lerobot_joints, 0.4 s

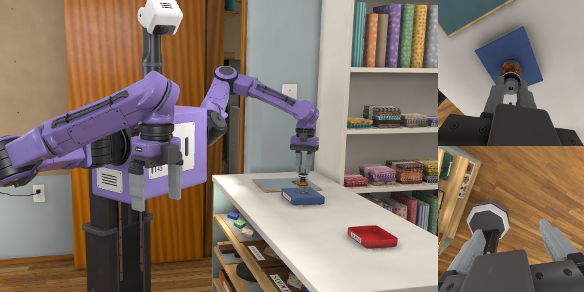R joints 94 77 113 113 40 150 157, 414 -356 232, 0 0 -100, 0 -100 0, 94. L joints 39 134 124 119 -40 -82 116, 276 548 119, 0 -1 -100, 98 21 0, 24. Torso joints 719. Base. Camera 1087 -1040 506, -59 79 -17, 80 61 1
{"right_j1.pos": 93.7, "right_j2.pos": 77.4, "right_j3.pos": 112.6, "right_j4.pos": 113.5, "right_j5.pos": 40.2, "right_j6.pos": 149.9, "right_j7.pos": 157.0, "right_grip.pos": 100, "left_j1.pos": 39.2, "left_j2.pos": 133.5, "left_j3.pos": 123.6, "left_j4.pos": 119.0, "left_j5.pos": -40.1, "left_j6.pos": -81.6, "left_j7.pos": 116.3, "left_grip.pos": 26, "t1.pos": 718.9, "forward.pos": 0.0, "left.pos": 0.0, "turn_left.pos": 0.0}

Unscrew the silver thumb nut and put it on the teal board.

{"right_j1.pos": 93.7, "right_j2.pos": 77.4, "right_j3.pos": 112.6, "right_j4.pos": 113.5, "right_j5.pos": 40.2, "right_j6.pos": 150.0, "right_j7.pos": 157.1, "right_grip.pos": 100, "left_j1.pos": 24.4, "left_j2.pos": 141.2, "left_j3.pos": 127.7, "left_j4.pos": 118.7, "left_j5.pos": -32.9, "left_j6.pos": -69.7, "left_j7.pos": 159.3, "left_grip.pos": 18, "t1.pos": 718.9, "forward.pos": -0.1, "left.pos": 0.0, "turn_left.pos": 0.0}
